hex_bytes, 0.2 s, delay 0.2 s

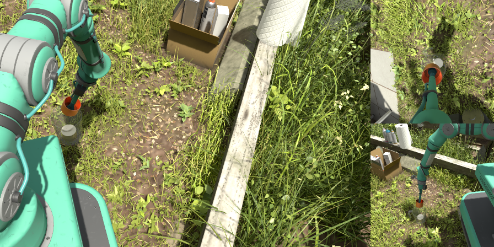R -282 1062 814, -36 93 7, 92 37 -13, 0. Camera 1257, 12 79 60, 99 -15 0

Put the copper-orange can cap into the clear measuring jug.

7F47E38F76C27EB803FFF
